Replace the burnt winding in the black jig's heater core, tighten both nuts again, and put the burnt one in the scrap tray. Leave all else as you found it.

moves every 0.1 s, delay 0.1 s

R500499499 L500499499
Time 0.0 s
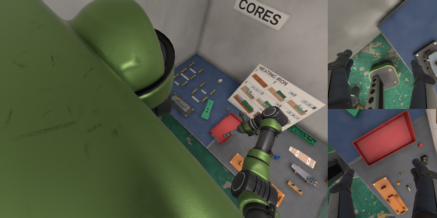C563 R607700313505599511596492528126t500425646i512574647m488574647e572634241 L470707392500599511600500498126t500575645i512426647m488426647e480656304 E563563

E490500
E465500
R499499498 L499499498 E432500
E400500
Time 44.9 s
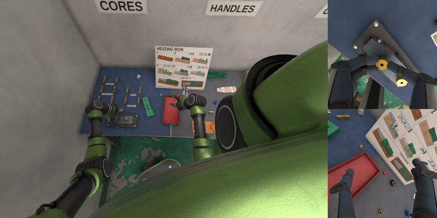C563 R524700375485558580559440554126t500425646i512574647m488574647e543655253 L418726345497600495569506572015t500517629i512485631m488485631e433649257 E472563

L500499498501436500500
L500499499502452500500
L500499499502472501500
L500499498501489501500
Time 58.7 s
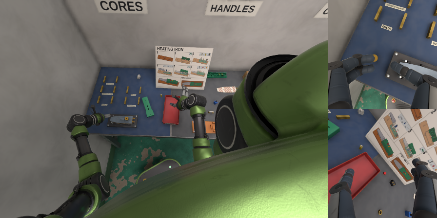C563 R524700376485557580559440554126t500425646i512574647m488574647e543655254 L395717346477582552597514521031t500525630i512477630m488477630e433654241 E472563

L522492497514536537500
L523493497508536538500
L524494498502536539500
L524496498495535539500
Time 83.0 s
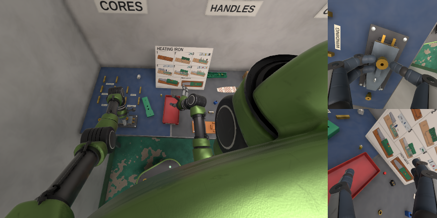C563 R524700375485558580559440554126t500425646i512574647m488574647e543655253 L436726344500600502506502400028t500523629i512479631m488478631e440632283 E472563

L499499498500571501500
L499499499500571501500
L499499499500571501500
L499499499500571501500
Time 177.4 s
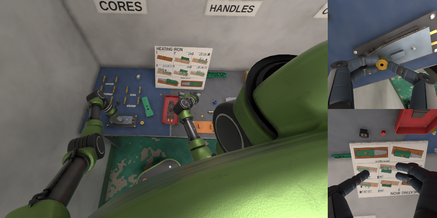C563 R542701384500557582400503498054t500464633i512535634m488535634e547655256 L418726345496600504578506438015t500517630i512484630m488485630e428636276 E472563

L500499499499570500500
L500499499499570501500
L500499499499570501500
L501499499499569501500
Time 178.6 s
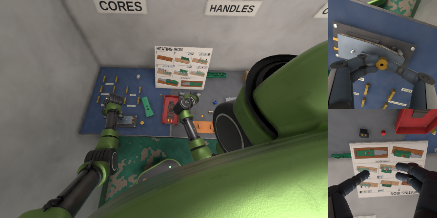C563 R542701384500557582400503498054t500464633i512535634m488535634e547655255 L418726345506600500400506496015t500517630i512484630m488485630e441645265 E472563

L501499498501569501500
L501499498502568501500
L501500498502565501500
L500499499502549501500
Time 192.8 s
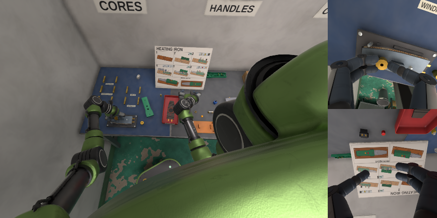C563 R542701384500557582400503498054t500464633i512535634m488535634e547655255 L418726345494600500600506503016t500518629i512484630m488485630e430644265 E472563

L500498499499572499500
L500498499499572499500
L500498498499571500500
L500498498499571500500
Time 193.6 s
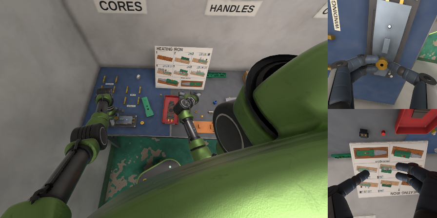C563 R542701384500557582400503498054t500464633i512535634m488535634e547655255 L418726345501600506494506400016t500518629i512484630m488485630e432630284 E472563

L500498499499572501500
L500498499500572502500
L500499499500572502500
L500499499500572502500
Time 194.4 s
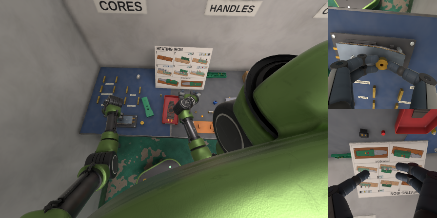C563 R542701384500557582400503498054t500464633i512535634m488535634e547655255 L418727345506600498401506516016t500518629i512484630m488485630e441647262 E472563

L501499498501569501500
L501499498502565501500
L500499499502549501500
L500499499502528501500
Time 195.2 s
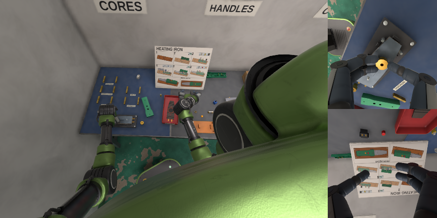C563 R542701384500557582400503498054t500464633i512535634m488535634e547655255 L418726345502600496456505589016t500518629i512484630m488485630e440652249 E472563

Lt500497498i500502499
L500498499t500499500i500501500m500501500
L500498499500498500500t500501500i500499500m500499500
L500498499500495500500t500502500i500497500m500497500
L500498500500489500500t500503500i500496500m500496500
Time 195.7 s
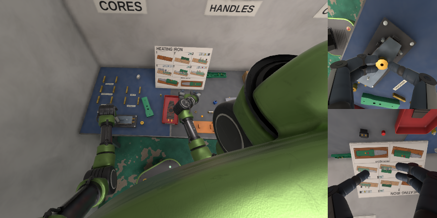C563 R542701384500557582400503498054t500464633i512535634m488535634e547655255 L418726345502600496455505589018t500519630i512484631m488485630e440652248 E472563

L500499499500475500500t500503500i500496500m500496500
L499499499500459500500
L499500499500444500500i500498500m500497500
L499499500500435501500
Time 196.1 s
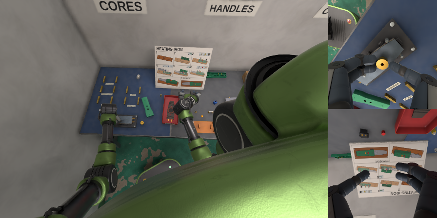C563 R542701384500557582400503498054t500464633i512535634m488535634e547655256 L418726345504600496434505575025t500522630i512480631m488480630e440652251 E472563

L499498500500431501500i500499500
L499498500500429501500m500499500
L499498499500429501500
L499499498500429501500
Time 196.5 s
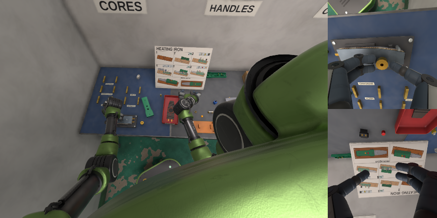C563 R542701384500557582400503498054t500464633i512535634m488535634e547655255 L417726345506600500400506508027t500523630i512478631m488479631e441647261 E472563

L500499498499429501500
L500498498499429501500
L500498498499429500500
L500498498499429500500
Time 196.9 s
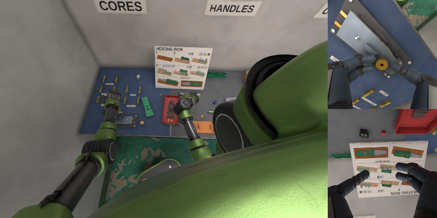C563 R542701384500557582400503498054t500464633i512535634m488535634e547655255 L417726345503600504427505431028t500523630i512478631m488478631e438639275 E472563

L500498498500429500500
L501498497500429500500
L501498497500429500500
L501499498499429499500
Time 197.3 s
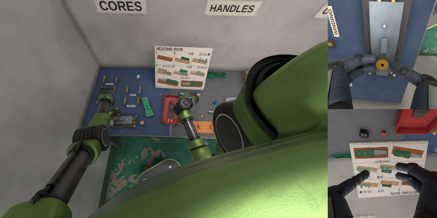C563 R542701384500557582400503498054t500464633i512535634m488535634e547655255 L418726345499600505502505400028t500523630i512478631m488478631e433630284 E472563

L500499499500429499500
L500499499500429499500
L501499498500429499500
L501498499500429499500
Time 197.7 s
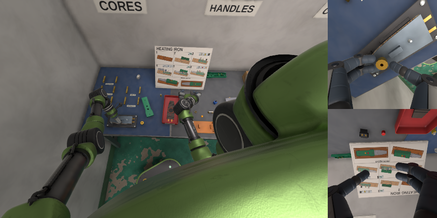C563 R542701384500557582400503498054t500464633i512535634m488535634e547655255 L418726345496600503575505435028t500523630i512478631m488478631e429634279 E472563

L501499499500429500500
L501499499500429500500
L501499499501429500500
L500499499501429500500
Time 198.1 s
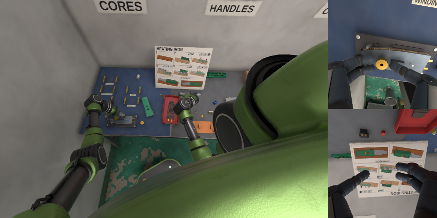C563 R542700384500557582400503498054t500464633i512535634m488535634e547655255 L418726345495600499599506512028t500523630i512478631m488478631e430643266 E472563

L500499499501430500500
L500499499501431500500
L500500500501433500500
L500500500502438500500
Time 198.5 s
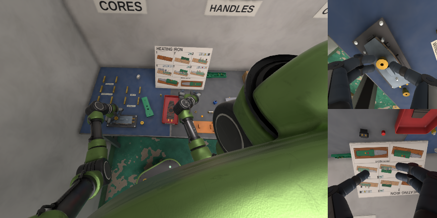C563 R542701384500557582400503498054t500464633i512535634m488535634e547655255 L418726345497600495558506581028t500523630i512478631m488478631e435650253 E472563

L500499501502456500500
L501499500502476500500
hold
hold
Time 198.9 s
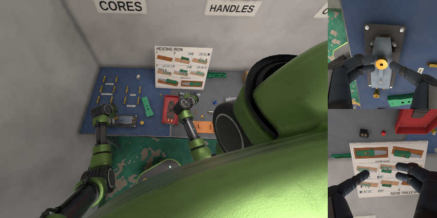C563 R542701384500557582400503498054t500464633i512535634m488535634e547655256 L417726346500600495505505600028t500523630i512478631m488478631e438652249 E472563

hold
hold
Lt500495500i500505500m500505500
L501500499
L501500499499501500500t500495500i500505500m500505500
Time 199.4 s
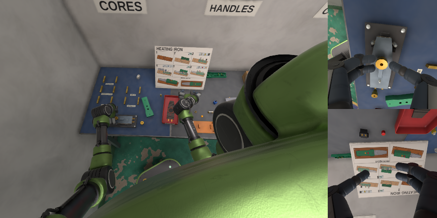C563 R542701384500557582400503498054t500464633i512535634m488535634e547655256 L418726346500600496503504600024t500521630i512480631m488480631e438652248 E472563

L500500498499502500500t500495500i500505500m500505500
L500499498500504500500t500500499i500505500m500505500
L500500498500509500500t500499499i500501499m500501499
L500500498500523500500t500496497i500502498m500502498
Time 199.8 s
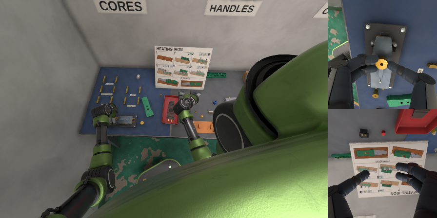C563 R542701384500557582400503498054t500464633i512535634m488535634e547655255 L418726345500600495506505600017t500519630i512484631m488484631e438652248 E472563

L500500498500538500500t500492496i500503498m500503498
L500499498500553500500t500491496i500504498m500504498
L500499499500563500500
L500499499500569499500
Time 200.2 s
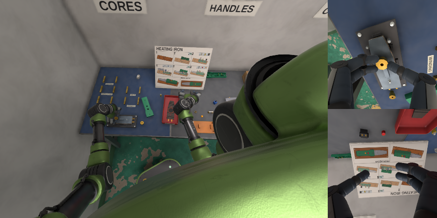C563 R542701384500557582400503498054t500464633i512535634m488535634e547655255 L418726345497600495549506587016t500517629i512485630m488485630e436651251 E472563

L500499499500571499500
L500499499500571498500
L500499499500571498500t500493497
L500499499500571498500
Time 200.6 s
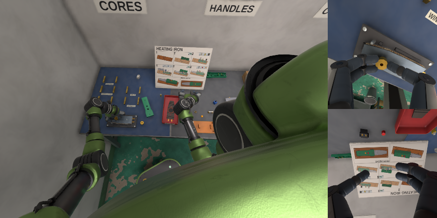C563 R542700384500557582400503498054t500464633i512535634m488535634e547655256 L418726345494600499597506523016t500517629i512484630m488484630e431646262 E472563

L500499499499572499500
L500499499499572499500
L500499499499571500500
L500498499499571499500
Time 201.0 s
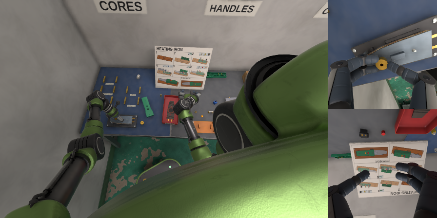C563 R542701384500557582400503498054t500464633i512535634m488535634e547655256 L418727345496600503582505444016t500517629i512484630m488484630e428636276 E472563

L500498499499571500500
L500498499499572500500
L500499499499572501500
L500499499499572501500
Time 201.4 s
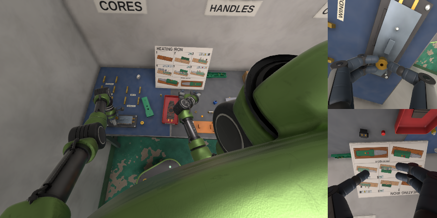C563 R542701384500557582400503498054t500464633i512535634m488535634e547655255 L418727345500600505514505401016t500517629i512484630m488484630e431629285 E472563

L500499499499572501500
L501499499499572501500
L501499499500571501500
L501499499500571501500
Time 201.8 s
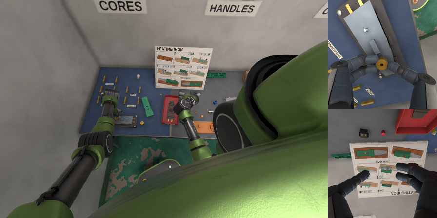C563 R542701384500557582400503498054t500464633i512535634m488535634e547655255 L418727345504600503436505423016t500517629i512485630m488484630e437635279 E472563

L501499499500572501500
L501499499501572502500
L501499499501572502500
L501499498501572501500
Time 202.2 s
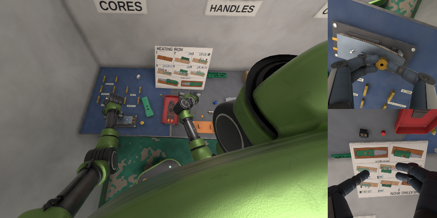C563 R542701384500557582400503498054t500464633i512535634m488535634e547655255 L418727345506600499400506495016t500517629i512485630m488484630e441645266 E472563

L501499498501571501500
L501499498502568501500
L501499498502565501500
L501499499502549501500
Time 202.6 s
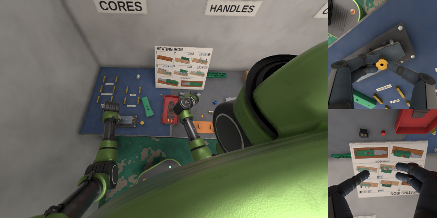C563 R542701384500557582400503498054t500464633i512535634m488535634e548655255 L418727345504600495428506569016t500517629i512485630m488485630e441651253 E472563

L500499499502528501500
hold
L500499498501503500500
hold
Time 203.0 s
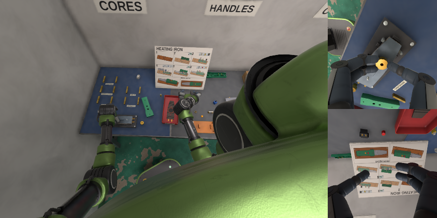C563 R542701384500557582400503498054t500464633i512535634m488535634e547655255 L418727345502600495455505589016t500517629i512485630m488484630e440652249 E472563

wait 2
Lt500495498i500503499m500503499
L500498499500499500500t500499500i500501500m500501500
L500498499500496500500t500501500i500499500m500499500
L500498499501491500500t500502500i500497500m500497500
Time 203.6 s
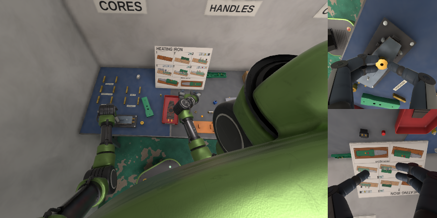C563 R542701384500557582400503498054t500464633i512535634m488535634e547655255 L418726345502600495455505589017t500518630i512485631m488484631e440652249 E472563

L500499499501477500500t500504500i500496500m500496500
L500499499500462500500t500504500i500495500m500495500
L499499500500448500500t500504499
L499499500500439501500t500502500i500497500
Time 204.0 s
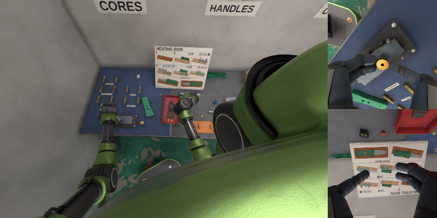C563 R542700384500557582400503498054t500464633i512535634m488535634e547655256 L418726345504600496431506572025t500522630i512480631m488480631e440652250 E472563

L499498500500434501500
L499498500500433501500
L499498499500433501500
L499499498500433501500
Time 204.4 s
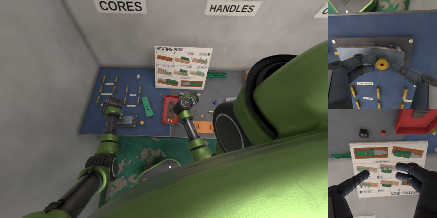C563 R542701384500557582400503498054t500464633i512535634m488535634e547655255 L417726345505600499400505505028t500523630i512478631m488478631e441648260 E472563

L500499498500432501500
L500498498500432501500
L500498498499433501500
L500498498499433500500
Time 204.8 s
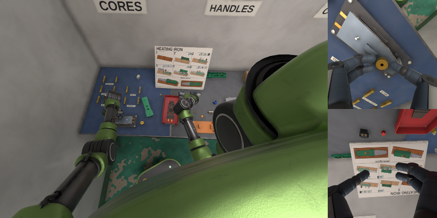C563 R542701384500557582400503498054t500464633i512535634m488535634e547655255 L418726345503600504426505432028t500523630i512478631m488478631e439640273 E472563

L500498498499433500500
L500498498500433500500
L500498498500433500500
L500499498500433500500
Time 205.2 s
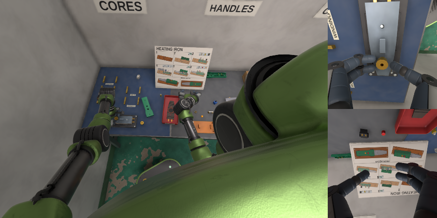C563 R542701384500557582400503498054t500464633i512535634m488535634e547655255 L418726345500600505496505400028t500523630i512478631m488478631e434631283 E472563

L501499498500433500500
L501499499500433499500
L501499499500433499500
L501499499500433499500
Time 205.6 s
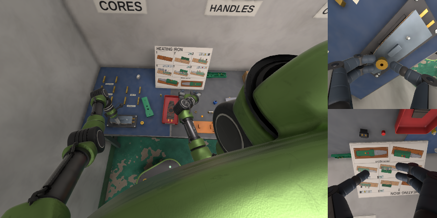C563 R542701384500557582400503498054t500464633i512535634m488535634e547655255 L418726345496600503568505427028t500523630i512478631m488478631e429632281 E472563

L501499498500433499500
L501499498500433500500
L500499499501432500500
L500499499501436500500
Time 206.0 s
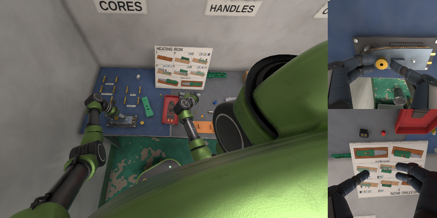C563 R542701384500557582400503498054t500464633i512535634m488535634e547655255 L418726345495600499600505496028t500523630i512478631m488478631e429641270 E472563

L500499499501454499500
hold
hold
hold
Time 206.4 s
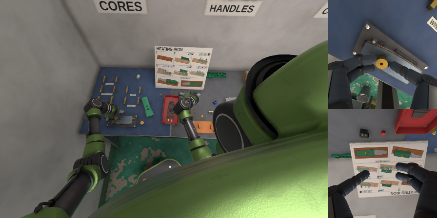C563 R542700384500557582400503498054t500464633i512535634m488535634e547655256 L418726345496600498589505545028t500523630i512478631m488478631e431647260 E472563

hold
hold
Lt500494500i500505500m500505500
L500500499
L500501499500501500500i500505500m500505500
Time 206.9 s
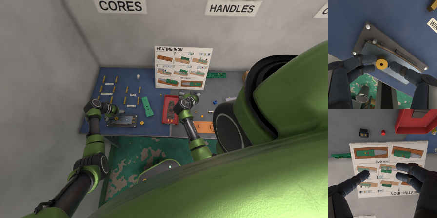C563 R542701384500557582400503498054t500464633i512535634m488535634e547655255 L418726345496600498589505545027t500523630i512479631m488479631e432647259 E472563

L500500499500502500500t500494500i500505500m500505500
L499500499500504500500t500499500i500505500m500505500
L499499498500509500500i500502500m500500499
L499500498500523500500t500494496i500504498m500504498
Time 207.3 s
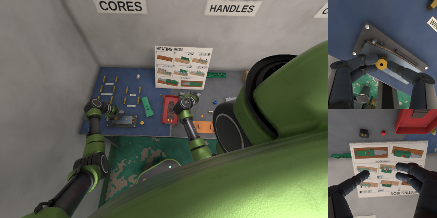C563 R542701384500557582400503498054t500464633i512535634m488535634e547655255 L418726345496600498590505543017t500517631i512484631m488484631e431647260 E472563

L499500499500538500500t500487492i500507496m500508496
L500500499500551500500t500483489i500510494m500511495
L500499499500560500500m500510495
L500499499500564500500
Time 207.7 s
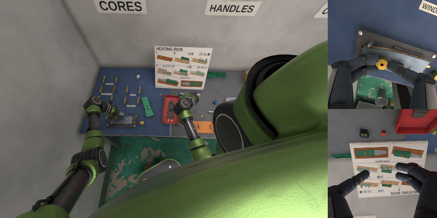C563 R542701384500557582400503498054t500464633i512535634m488535634e547655256 L417727345495600499600505508015t500517629i512485631m488485630e429643266 E472563

L500499499499566499500t500485491m500511495
L500498499499566499500i500511494
L500498499499566499500
L501498498499566499500
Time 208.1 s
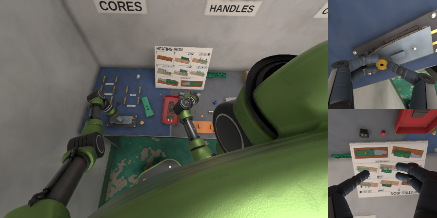C563 R542701384500557582400503498054t500464633i512535634m488535634e547655256 L417727345495600503578506438015t500517629i512485630m488485630e428634279 E472563

L501498498499567500500
L501498498499567500500
L500498498499567500500
L501498499499567501500
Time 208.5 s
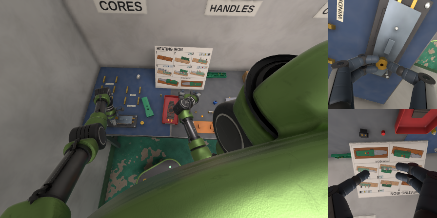C563 R542701384500557582400503498054t500464633i512535634m488535634e547655255 L418727345499600506513506401015t500516629i512485631m488484630e432630284 E472563

L501499499499567501500
L501499499499566501500
L501499499499566501500
L501499499499566501500
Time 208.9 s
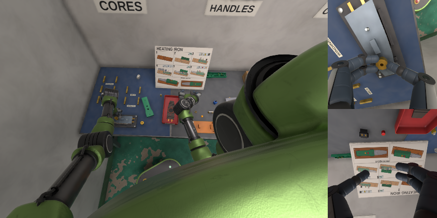C563 R542700384500557582400503498054t500464633i512535634m488535634e547655255 L418727345504600504440506420015t500516629i512485631m488485630e437636278 E472563

L501499499500566501500
L501499499500561502500
L501499498501555502500
L501499498501547502500
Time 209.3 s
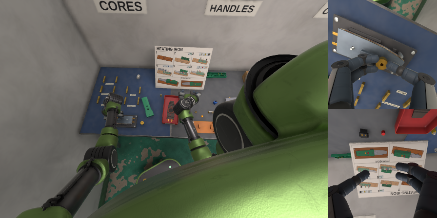C563 R542701384500557582400503498054t500464633i512535634m488535634e547655255 L418727345506600500402506483015t500516629i512485631m488485630e441645266 E472563

L501499498500540501500
L501499499500532501500
L501498499501525501500
L501499498501516501500
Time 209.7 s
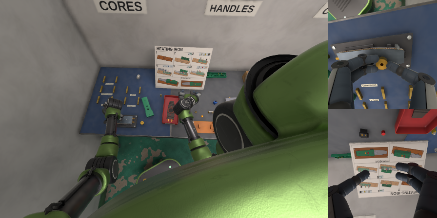C563 R542701384500557582400503498054t500464633i512535634m488535634e547655255 L418727345505600498405505531015t500516629i512485631m488485630e441649257 E472563

hold
hold
hold
hold
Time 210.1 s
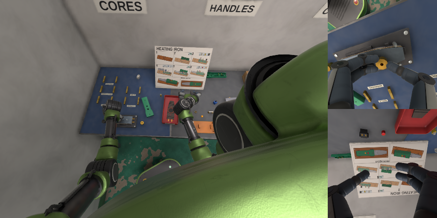C563 R542701384500557582400503498054t500464633i512535634m488535634e547655255 L418727345504600497410505544015t500517629i512485631m488485630e441650255 E472563

Lt500493496i500506496m500506497
Lt500500499i500501500m500501500
Lt500502500i500499500m500499500
Lt500502500i500497500m500497500
Lt500503500i500495500m500495500
L500499499t500506500i500492500m500492500
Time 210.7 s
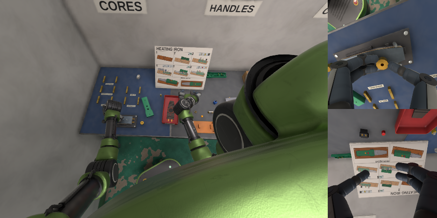C563 R542701384500557582400503498054t500464633i512535634m488535634e547655255 L418727345504600498410504544020t500520629i512483631m488483631e441650255 E472563

Lt500506500i500494500
L500499500t500504500m500496500
Lt500501500
hold
L500497499t500499500
